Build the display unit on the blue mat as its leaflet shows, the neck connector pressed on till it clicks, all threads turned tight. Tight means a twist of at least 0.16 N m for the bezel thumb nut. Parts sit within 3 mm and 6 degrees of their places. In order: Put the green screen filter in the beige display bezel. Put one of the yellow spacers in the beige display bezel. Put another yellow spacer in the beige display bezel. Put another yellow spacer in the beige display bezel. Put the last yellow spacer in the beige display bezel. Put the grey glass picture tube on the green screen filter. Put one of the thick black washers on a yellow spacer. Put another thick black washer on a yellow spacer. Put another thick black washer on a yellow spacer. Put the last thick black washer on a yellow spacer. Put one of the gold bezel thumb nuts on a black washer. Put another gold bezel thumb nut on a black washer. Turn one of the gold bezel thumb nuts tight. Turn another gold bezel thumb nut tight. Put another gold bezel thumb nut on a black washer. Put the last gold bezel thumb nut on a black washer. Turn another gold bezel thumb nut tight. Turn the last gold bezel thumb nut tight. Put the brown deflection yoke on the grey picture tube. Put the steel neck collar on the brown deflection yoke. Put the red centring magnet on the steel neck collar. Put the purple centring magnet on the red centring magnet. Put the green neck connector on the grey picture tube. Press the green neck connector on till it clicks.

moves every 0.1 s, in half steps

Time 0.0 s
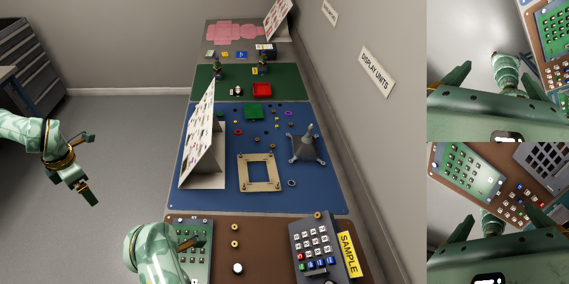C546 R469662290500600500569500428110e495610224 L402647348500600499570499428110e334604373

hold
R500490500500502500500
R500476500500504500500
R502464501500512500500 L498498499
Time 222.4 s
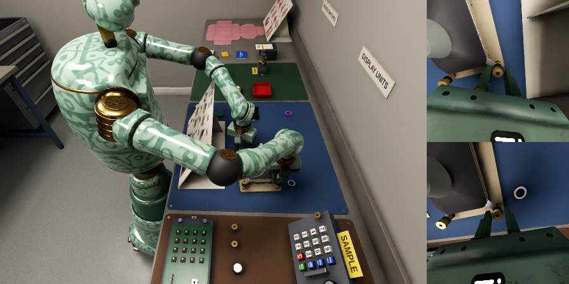C546 R553702387500600500599500510028e500622345 L521701429501600499407501538028e483621487

R497500500498396499500 L499500502500384500500
R500498500498398499500 L500498500500388500500
R500498500500416500500 L498500499500410500500
R499500502500440500490 L500498500500434500490e502486494
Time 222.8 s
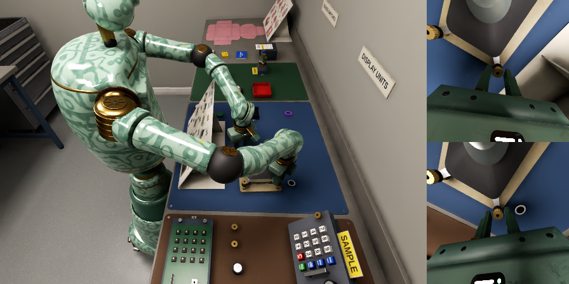C546 R553702387500600500567500574028e501620345 L521701429501600499408501460028e483618485

R500500500500468500500 L499498502500464500500
hold
hold
R499498502500508500497 L499498502500510500496
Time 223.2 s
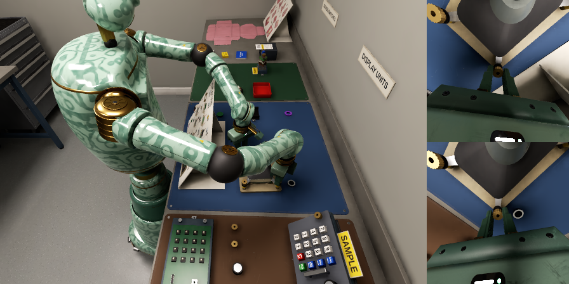C546 R553702387500600500556501583021e501620346 L521701429501600499416500446021e483616485

R499498502500546500500 L500498500500550500500
R499498502500586500500 L500498500500592500500
R499498502500602500500 L498498499500610500500e498516506
R499498502500606500500 L498498499500616500500
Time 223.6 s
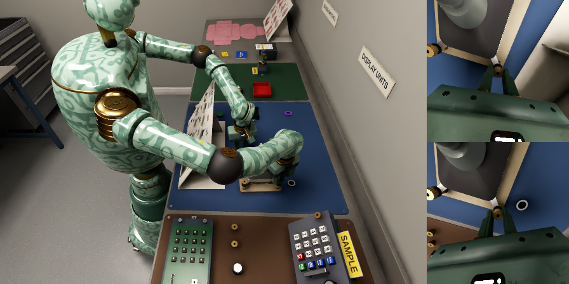C546 R553702387499600499591501542020e501621345 L521701429501600500400501501021e483619486

R499498502500604500500e497502498 L497498500500616500500
R499498502500606500500 L497498500500616500500
R499498502500606500500 L497498500500616500500e498512503
R499498502500602500500 L497498500499612502500
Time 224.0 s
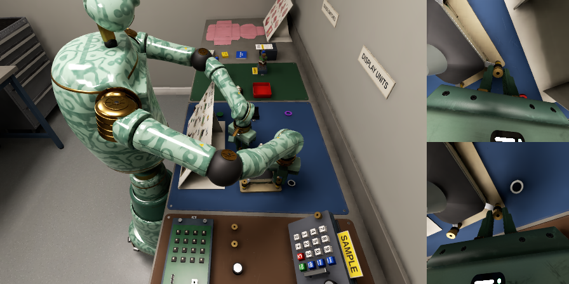C546 R553702387499600499597500474020e500623345 L521701429501600500429501571021e483623487

R499498502501584498500 L497498500499592502500
R499498502501560498508 L497498500500566500510
R497498500500532500500 L497498500500536500507
hold
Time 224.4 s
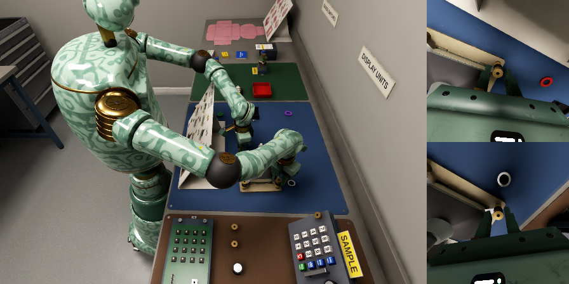C546 R553702387500600500567500426028e500624345 L521701429500600500484500599028e482625488

R500500500500502500500
hold
hold
hold
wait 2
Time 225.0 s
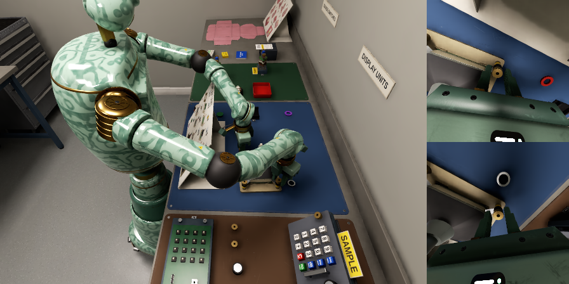C546 R553702387500600500567500425028e500625345 L521701429500600499484501599028e482625488

R498498499500454500500 L500500500500452500500
R498498499500410500500 L500498500500402500500e505482496
R500498500500396500500 L500498500500386500500
R499500502500396500500 L500498500500386500500
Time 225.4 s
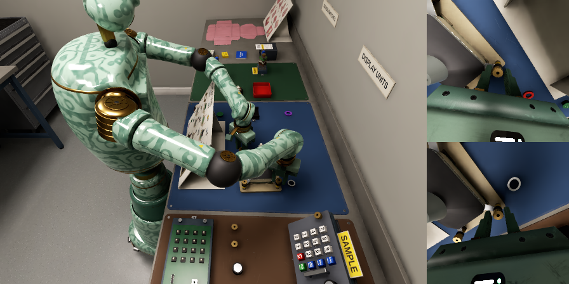C546 R553702387500600500595500470028e500623345 L521701429500600499433501574028e483623487

R500498500500394500500 L497500500500384500500
R497498500500394500500 L497498500500384500500e503480492
R499500502500394500500 L498498499500384500500
R500500500500398500500 L500498500500388500500
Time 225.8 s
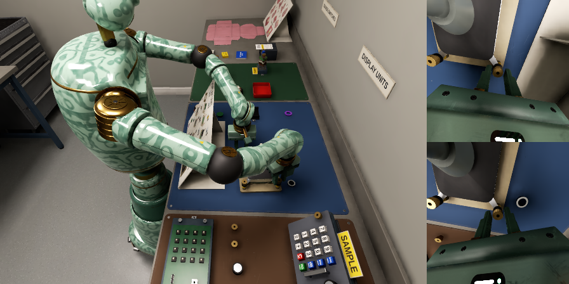C546 R553702387499600500588501548028e501620346 L521701429501600499400501495028e483619486

R500500500500416500500 L499500502502410501500
R500498500500442500490 L499498502502436501490e502486490
R498498499500470500500 L498498499500464500500
R497498500501490498500 L498500499
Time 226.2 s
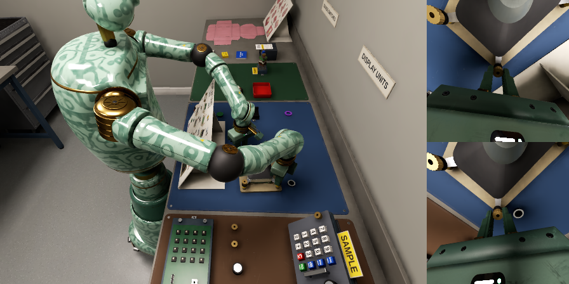C546 R553702387499600500557501582021e501619346 L521701429500600500416500446020e483616485

hold
R499498502500508500500 L498500499500510500500
R499498502500544500497 L498500499500550500497
R499498502500584500500 L498500499500594500500
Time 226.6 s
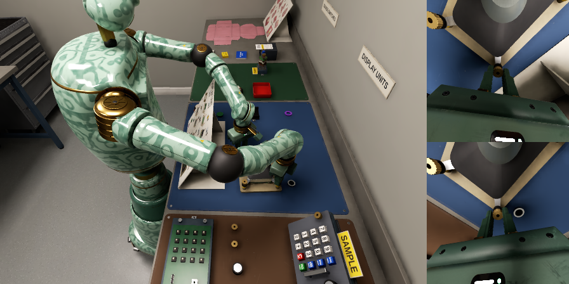C546 R553702387500600500567500574020e501620346 L521701429500600500408500460020e483617485

R497498500500602500500 L498500499499612502500
R497498500500606500500 L498500499499616502500e496514509
R497498500500606500500 L498500499498616499500
R497498500500606500500 L498500499498616499500
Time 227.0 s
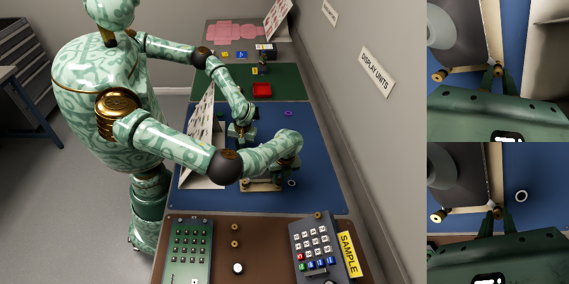C546 R553702387500600499599500515020e500622345 L521701429500600500406500533020e483621487

R497498500502608501500 L497500500500616500500
R497498500502602501500 L497500500500612500500e498512503
R497498500500584500500 L497500500500592500500
R497498500500562500508 L497498500500566500508
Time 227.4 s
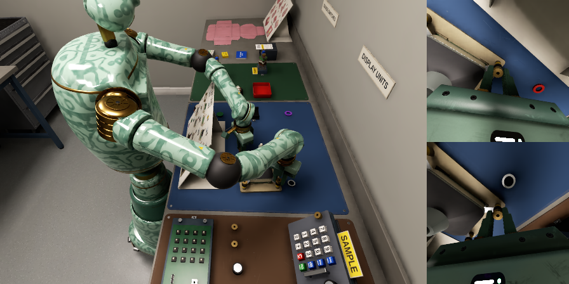C546 R553702387500600499577500436020e500625345 L521701429500600500469500595020e482624488

R497498500500532500500 L497498500500534500500
L497500500500512500500
hold
hold
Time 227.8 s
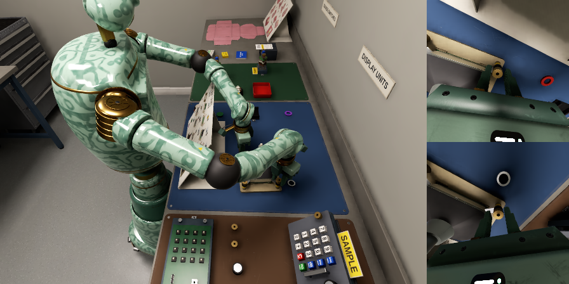C546 R553702387500600499567500426028e499625345 L521701429500600500485500599028e482625488

R500500500 L500498500
hold
hold
hold
R498500499500456500500 L500500500500450500500
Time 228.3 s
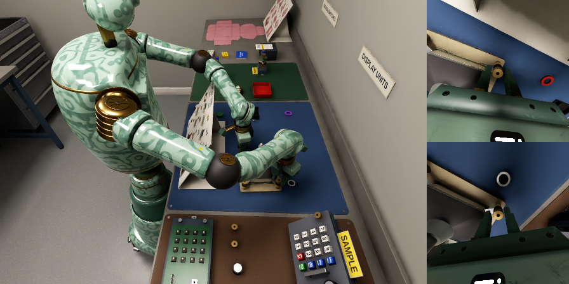C546 R553702387500600499570500429028e499625345 L521701429500600500480500598028e482625488

R498498499500410500500e504482501 L500500500500402500500
R500498500500396500500 L497498500500386500500
R499498502500396500500 L497498500500384500500e505478496
R499498502500394500500 L499500502500384500500
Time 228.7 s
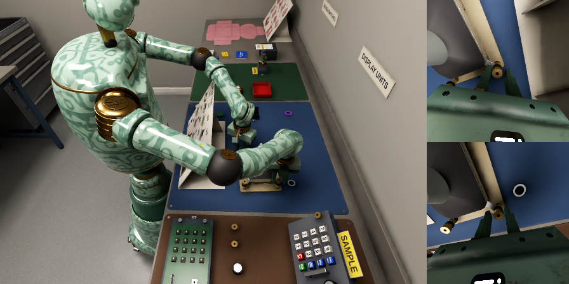C546 R553702387500600499599500489028e500622345 L521701430500600500418500557028e483622487

R500498500500394500500 L500498500500384500500
R500498500500394500500 L498498499500384500500
R500498500500396500500 L498498499500388500500e501480491
R500500500500416500500 L498498499500408500500
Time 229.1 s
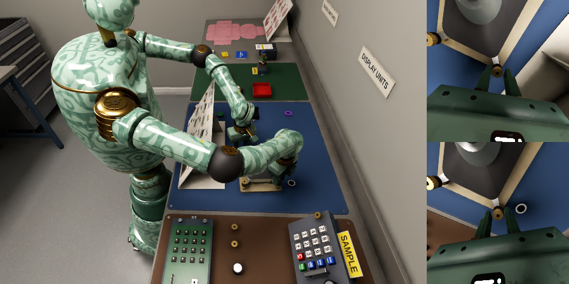C546 R553702387499600499572501570028e501620346 L521701429501600499406500466028e483618486

R500500500500440500490 L500498500500434500490
R497498500500468500500 L499500502500464500500
hold
hold
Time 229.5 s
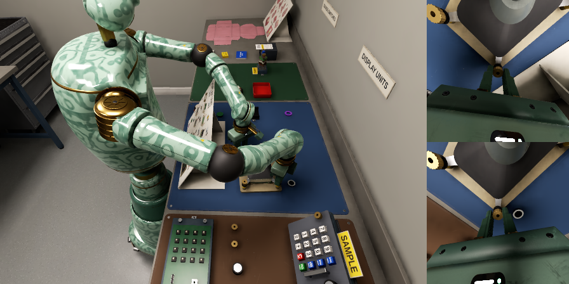C546 R553702387500600499556501583021e501619346 L521701429501600499416500446021e483617485

R499498502500508500497 L499500502500510500496
R499498502500544500500 L499500502500550500500
R500498500501584498500 L499500502500592500500e499512504
R500498500501604498500 L499500502500612500500
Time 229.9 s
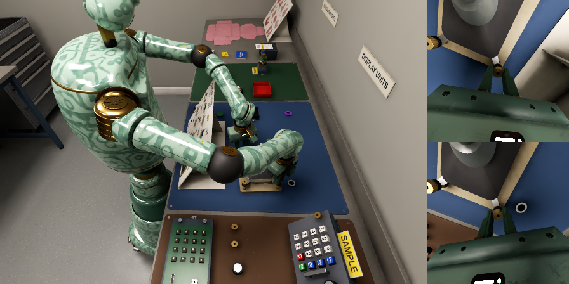C546 R553702387500600500580500560020e501620346 L521701429501600499402500479021e483618486

R498498499500606500500 L497500500500616500500
R498498499500606500500 L498500499500616500500
R498498499500606500500 L498500499500616500500e498514503
R497498500500606500500 L498500499500616500500
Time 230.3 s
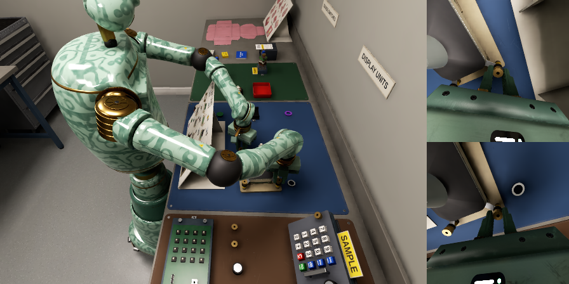C546 R553702387500600499597500474020e500623345 L521701429500600499429501571020e483622487

R497498500500602500500 L497500500500612500500
R497498500502584501500 L497500500500592500500
R497498500502560501508 L497500500500564500508
R497498500500532500500e500496500 L497500500500536500500
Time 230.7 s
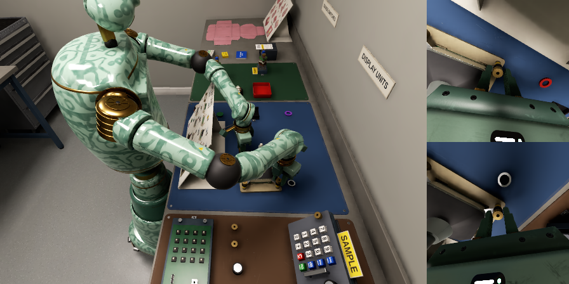C546 R553702387500600500568500427028e499625345 L521701429500600500483500598028e482626488

hold
L500498500
R500500500500500500500
hold
hold
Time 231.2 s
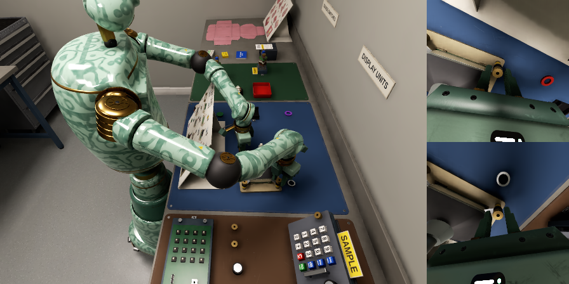C546 R553702387500600499567500425028e500625345 L521701430500600500485500599028e482626488

R497498500500454500500 L498498499500450500500e502488497
R500498500500410500500 L498498499500402500500
R500498500500396500500 L499500502500386500500
R497500500500394500500 L499500502500384500500e504482498
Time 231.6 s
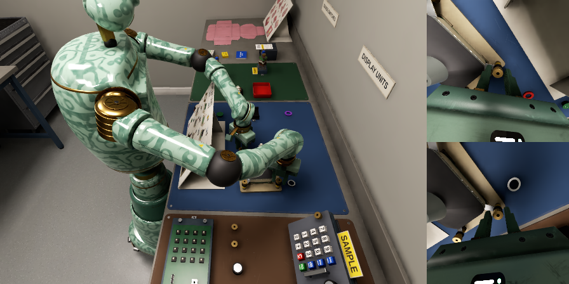C546 R553702387500600500595500470028e500623345 L521701429500600499433501574028e482623487

R500498500500394500500 L499500502500384500500
R500498500500396500500 L500498500500384500500
R499500502500394500500 L498498499500384500500
R497500500500398500500 L498498499500390500500e502478490
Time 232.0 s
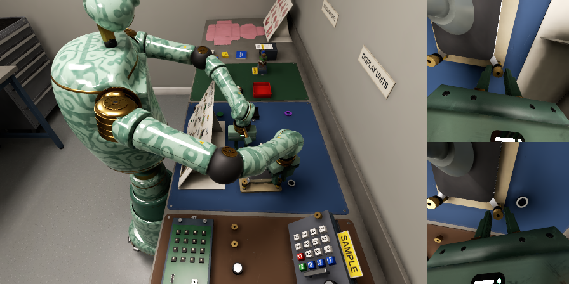C546 R553702387500600500588501548028e501621346 L521701429501600499400501494028e483620486

R498498499500418500500 L497500500502410501500
R500498500500440500490 L499498502502434501490
R500498500500468500500 L500498500500464500500
hold
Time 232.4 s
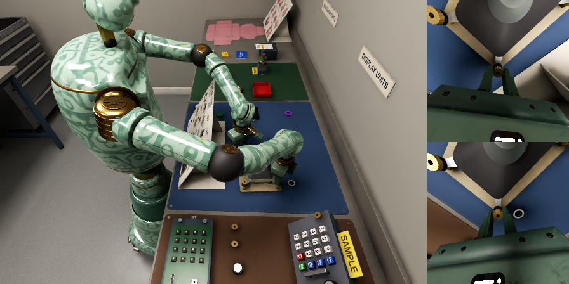C546 R553702387499600500557501583021e501619346 L521701429500600500416500446021e483617485

hold
R500498500500506500497 L500500500500508500500
R500498500500544500500 L500500500500550500496
R499500502500586500500 L500500500500594500500
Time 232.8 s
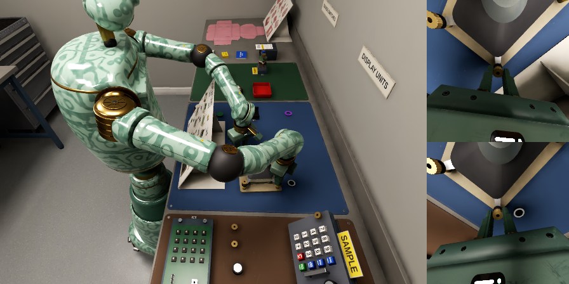C546 R553702387499600500567501574020e501620346 L521701429500600500408500460021e483618485

R499500502500602500500 L498500499498612499500e499514509
R499500502500604500500 L498500499498614499500
R499500502500606500500 L497500500500616500500
R499500502500608500500 L497500500500618500500
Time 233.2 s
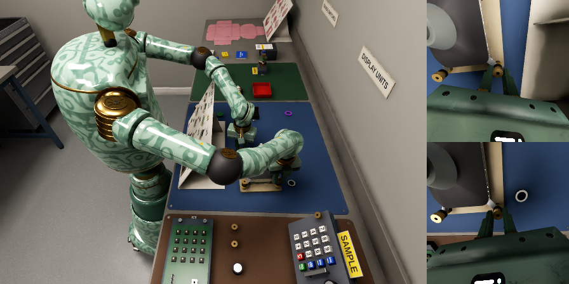C546 R553702387499600500600501504020e500622345 L521701429501600500410501544021e483622487

R497500500500606500500 L497500500500616500500e498514506
R497500500500602500500 L497500500500612500500
R497500500500584500500 L499500502500592500500
R497500500500560500508 L499500502500566500510
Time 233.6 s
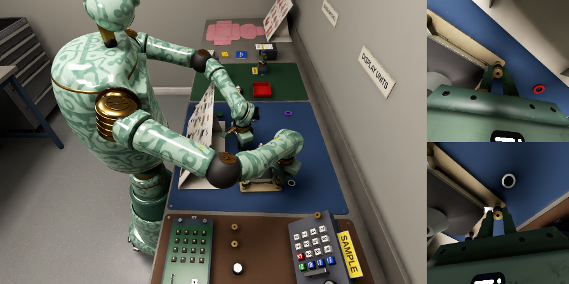C546 R553702387500600499577500436020e500625345 L521701429500600499470501595020e482625488

R499500502500532500500 L499500502500534500508
L500500500500510500500
hold
R498498499 L498498499
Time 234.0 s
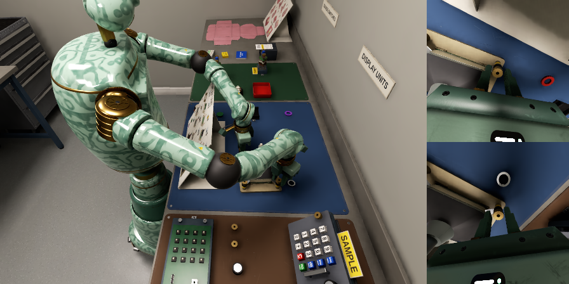C546 R553702387500600499567500425028e499625345 L521701430500600499485501599028e482626488

hold
hold
hold
R500500500500456500500 L500500500500452500500
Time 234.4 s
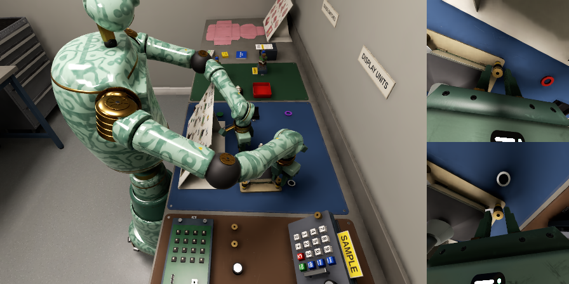C546 R553702387500600499570500429028e499625345 L521701430500600499479501598028e482626488

R500500500500410500500 L498500499500402500500e503482495
R499498502500396500500 L497498500500386500500
R500498500500396500500 L499498502500386500500
R497500500500394500500 L499498502500384500500
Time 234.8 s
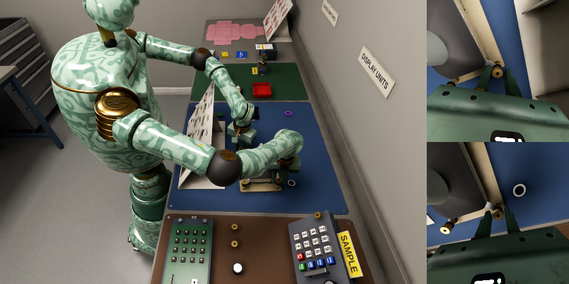C546 R553702387499600499599500489028e500623345 L521701429501600499418501558028e483622487

R500498500500392500500 L500498500500382500500e504480491
R500498500500394500500 L498498499500384500500
R500498500500398500500 L498500499500388500500
R497498500500416500500 L498500499499408502500
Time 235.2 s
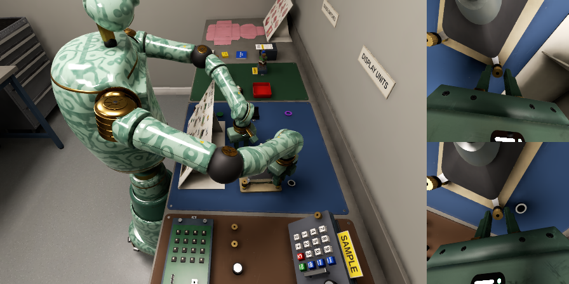C546 R553702387500600499572501570028e501621346 L521701429501600499406501466028e483619486

R497498500500440500490 L499498502499434502490
R500500500500470500500 L499498502500466500500e501488498
R500498500500490500500
hold
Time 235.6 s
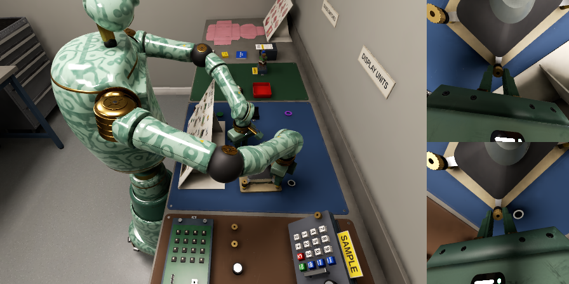C546 R553702387499600499556501583021e501620346 L521701429501600499416500446021e483617485

R500498500501508498497e501494498 L500500500500508500500
R500498500501546498500 L500500500500550500496
R500500500500584500500 L500500500500594500500
R500500500500602500500 L500500500500612500500
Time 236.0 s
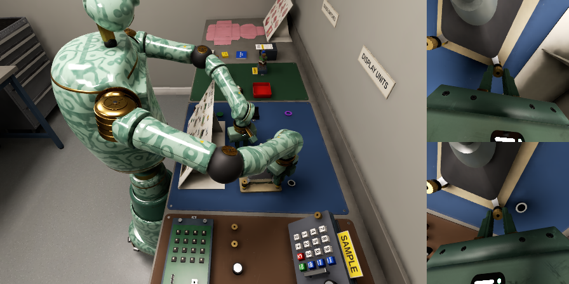C546 R553702387500600500580500560020e501620346 L521701429500600499402500480021e483619486

R500500500500606500500 L500500500500616500500e498514503
R500500500500606500500 L500500500500616500500
R498500499500606500500 L498500499500616500500
R498500499500606500500 L498500499500616500500
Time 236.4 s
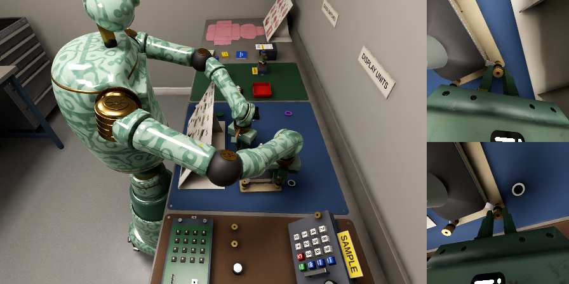C546 R553702387500600499597500474020e500623345 L521701429500600500429500571021e482623487

R497500500500604500500 L497500500498612499500e499510504
R497500500500584500500 L497500500498590499500
R497500500502560501508 L497498500500566500510
R497500500502532501500 L497498500500536500507
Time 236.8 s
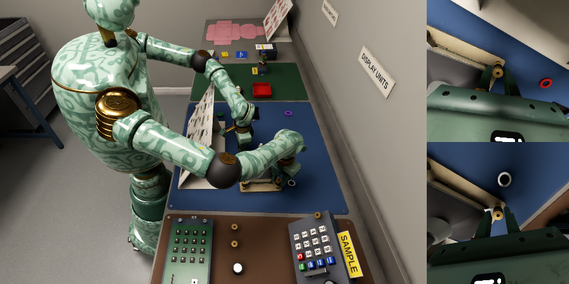C546 R553702387500600500570500429028e500625345 L521701429500600499480501598025e482625488

hold
L499500502
hold
L500500500
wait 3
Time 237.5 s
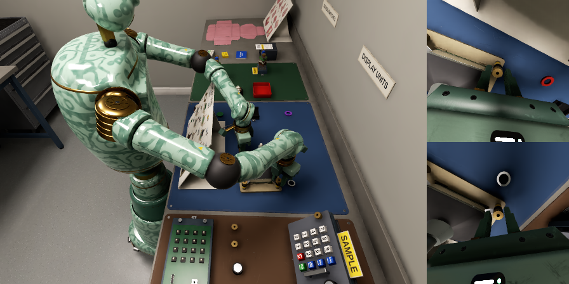C546 R553702387500600500567500426028e499625345 L521701430500600499484501599028e482625488

R500498500500456500500 L498498499500452500500
R500498500500410500500 L498498499500402500500
R500498500498396499500 L500500500500386500500
R500498500498394499500 L500500500500384500500e505480493
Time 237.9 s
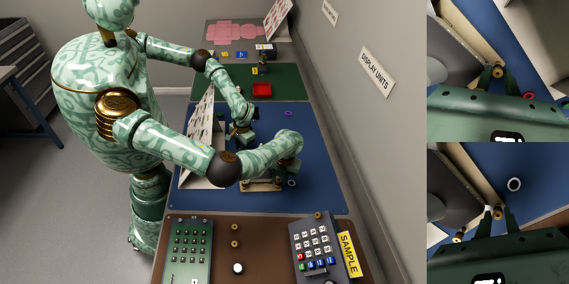C546 R553702387500600500592500461028e500623345 L521701429500600499441501581028e482624487

R499500502500394500500 L499498502500384500500
R497498500500394500500 L499498502500384500500
R498498499500396500500 L497498500500386500500
R500498500500400500500 L498498499500390500500e502480490
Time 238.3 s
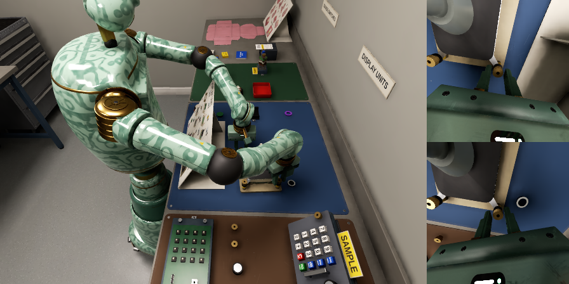C546 R553702387500600499592500539028e501621345 L521701429501600499400501506028e483620487

R499500502500416500500 L500500500499408502500
R499500502500440500490 L500500500499434502490
R500498500500468500500 L499498502500464500500
hold
